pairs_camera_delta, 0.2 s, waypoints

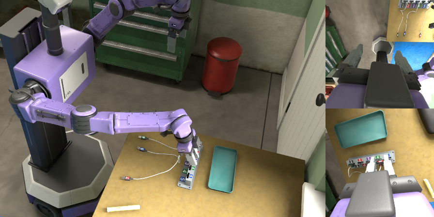R 120 194 1579, 31 71 63, -27 70 -66, 25. L 55 -259 1580, -6 68 74, -43 65 -63, 94. Camera 1407, 6 -68 -73

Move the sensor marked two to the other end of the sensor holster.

R: position x=+16 y=-42 z=+36 rotation rx=-0.1 ry=+0.0 rz=+0.0 grip=-25 | L: position x=+0 y=+0 z=+0
